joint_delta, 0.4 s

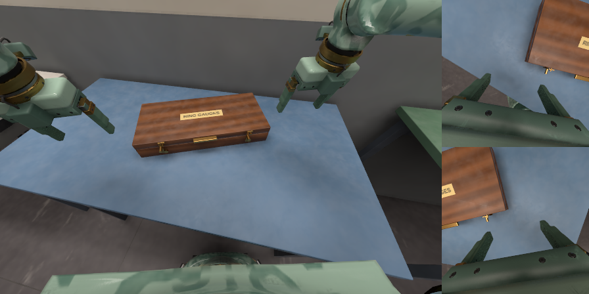R joints 131 50 -109 111 132 -97 80, 494 -230 195, 17 4 -99, 13 -99 -2, 100. L joints 117 71 -87 128 138 -120 107, 415 304 197, 17 2 -98, 15 -99 1, 100. Torso joints 268. Base. Camera 169 -3 445, 60 -2 -80, -4 -100 0

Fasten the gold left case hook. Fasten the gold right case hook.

R503499498497504494500500 L504499498496507493503500
